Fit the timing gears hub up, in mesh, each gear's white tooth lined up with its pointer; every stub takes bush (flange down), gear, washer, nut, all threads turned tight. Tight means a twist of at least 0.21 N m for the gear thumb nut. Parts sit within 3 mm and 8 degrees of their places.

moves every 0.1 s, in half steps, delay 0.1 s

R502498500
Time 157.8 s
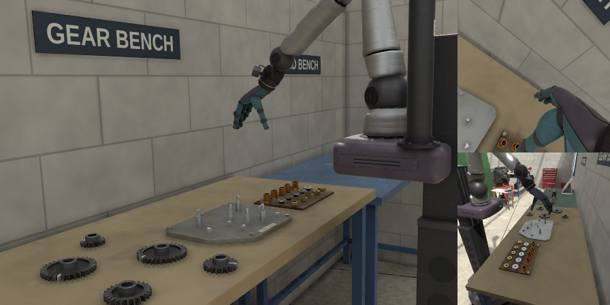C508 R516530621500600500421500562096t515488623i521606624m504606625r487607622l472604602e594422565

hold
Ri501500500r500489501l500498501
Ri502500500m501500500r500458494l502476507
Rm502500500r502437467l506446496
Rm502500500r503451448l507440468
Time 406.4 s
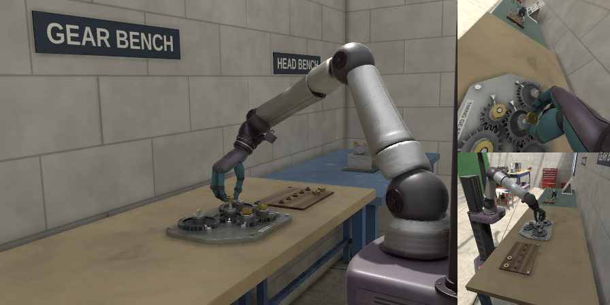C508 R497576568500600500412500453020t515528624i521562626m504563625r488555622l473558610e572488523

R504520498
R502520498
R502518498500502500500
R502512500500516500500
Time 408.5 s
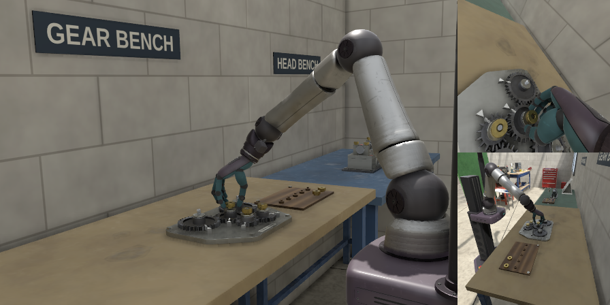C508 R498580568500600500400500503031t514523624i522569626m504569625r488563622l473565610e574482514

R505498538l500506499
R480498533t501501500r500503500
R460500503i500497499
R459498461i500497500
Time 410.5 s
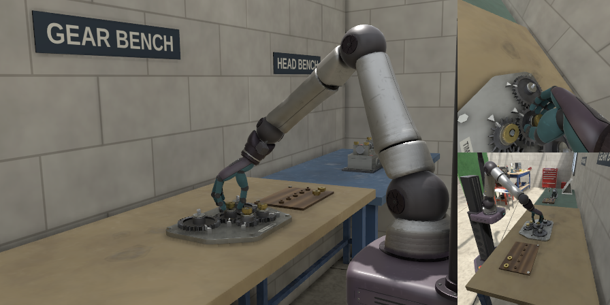C508 R499581563500600500400500503030t515525624i521570625m504570625r488572622l473573609e574480510

R501500572t500499500
R476500547m500493499
R459500511i499495499m500497500
R459498465
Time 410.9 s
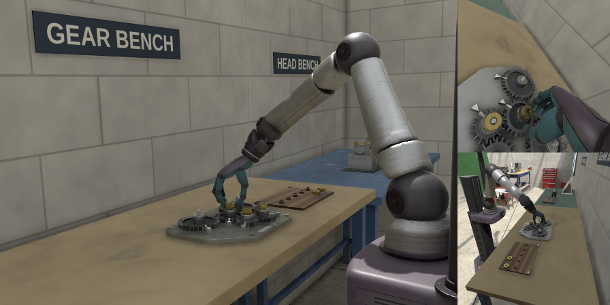C508 R498581572500600500400500503031t515524624i521571625m504570625r488570621l473573609e573483516

R478498436i500499500m500501500
R512498432t501502500
R536500445t506507499
R545500491t504507499
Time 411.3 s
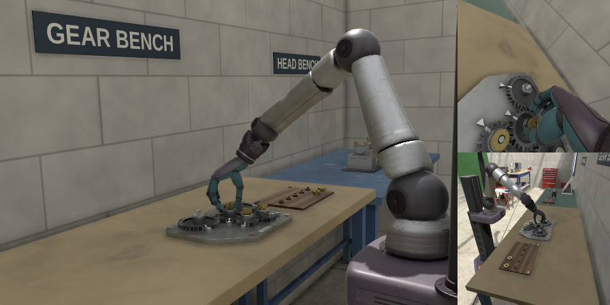C508 R495581564500600500400500503034t514521625i521569625m504570625r488570621l473573609e572482512

R540500533t501502500
R518500564t499499500
R501500572m500497500
R476500547m499493499
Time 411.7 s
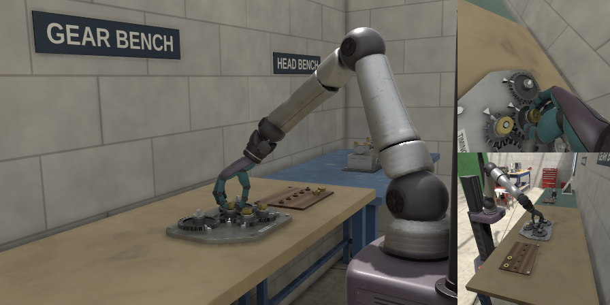C508 R500581568500600500400500502034t515524624i522572626m504574626r488571621l473573609e575481512

R459500511
R459498465m500499500
R478498436m500501500
R512498432t502502500
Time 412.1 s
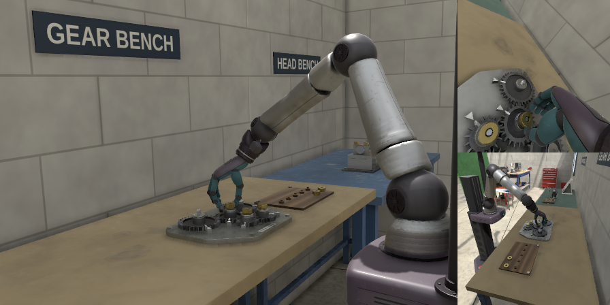C508 R495581570500600500400500503034t511520624i521570625m504569625r488570621l473573609e571484516

R536500445t506507500
R545500491t504507500
R540500533t501502500
R518498562
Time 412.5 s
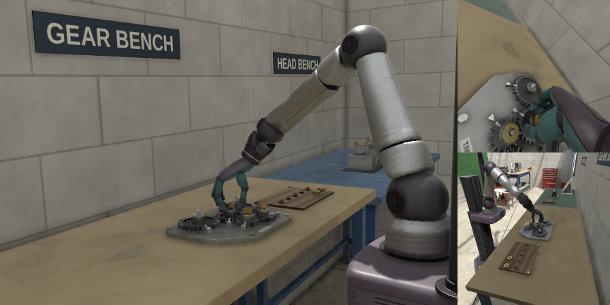C508 R499581563500600500400500503030t516525624i521569625m504571626r488573622l473573609e575480511

R503500574t499499500m500497499
R499500559m500493498
hold
Ri500496499m500499500
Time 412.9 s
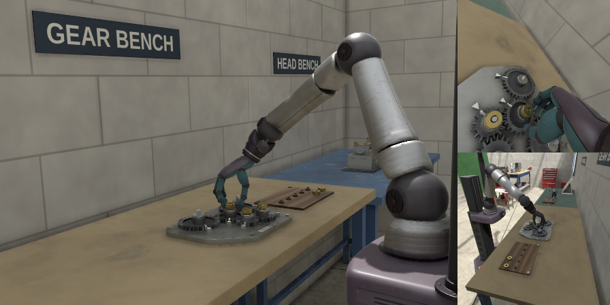C508 R500581573500600500400500503031t515524624i521571626m504569625r488570621l473573609e574483516

R500498500i500499500m500501501
hold
hold
hold
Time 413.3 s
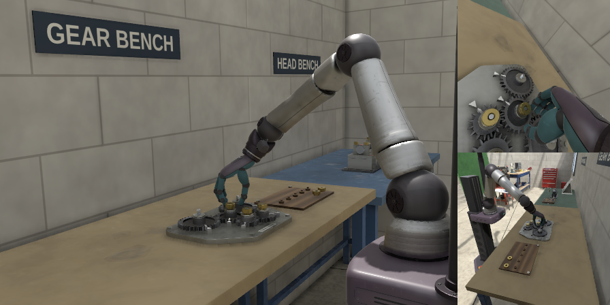C508 R500581574500600500400500503031t515524624i521569625m504570626r488570621l473573609e574484517

R478498489
R459498477
R458498453
R478500434e492480465
R514498432
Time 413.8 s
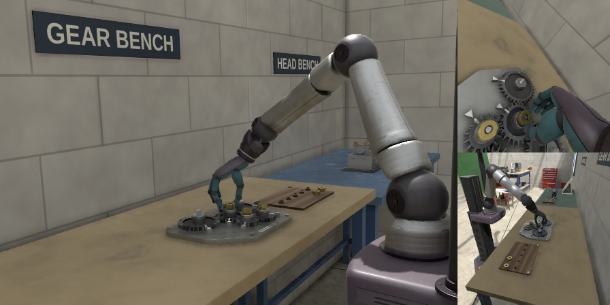C508 R495581571500600500400500503033t513521625i521569625m504570626r488570621l473573609e571484516

R535500443t507507500
R545498491t506508500
R540500533t502502500
R520500564t499500500
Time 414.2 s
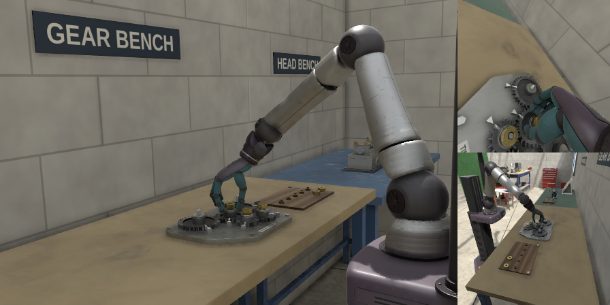C508 R498581562500600500400500503030t516524625i521569625m504570626r488571621l473573609e574480510

R501500572t499499500
R476500547m500493498
R459500511m500497499
R459500465
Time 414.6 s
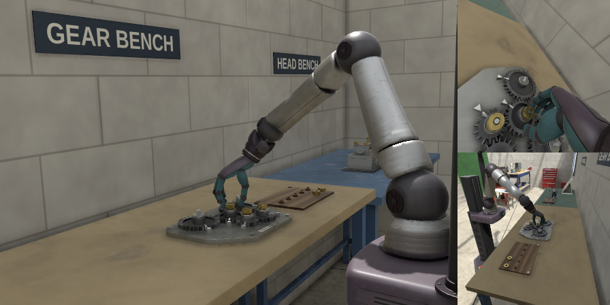C508 R499581572500600500400500503032t515524625i521572626m504570626r488570621l473573609e573483516

R478498436m500501500
R512498432
R536498445t506507499
R545500491t504507499
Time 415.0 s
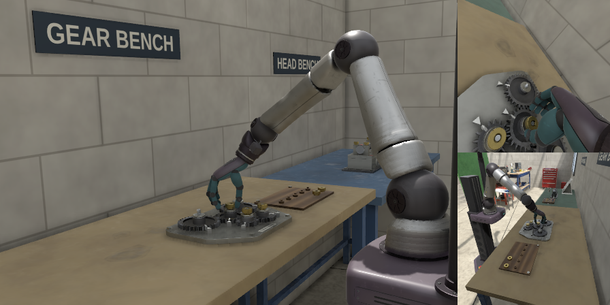C508 R495581565500600500400500503036t512519625i521570626m504570625r488570621l473573609e572482513

R540500533t501501500
R520500564
R501500572t499499500
R476500547m499493499
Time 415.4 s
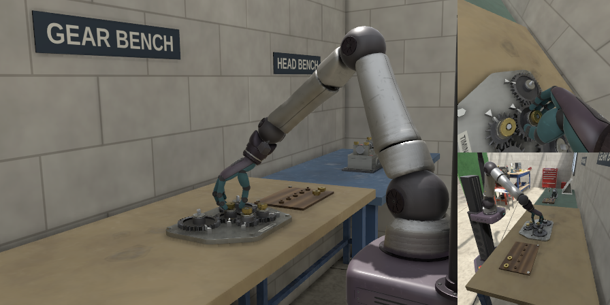C508 R500581566500600500400500503034t516524624i521570626m504576626r488571621l473573609e575481513

R459500511
R459500465m500499500
R478498436
R512498432m500501500
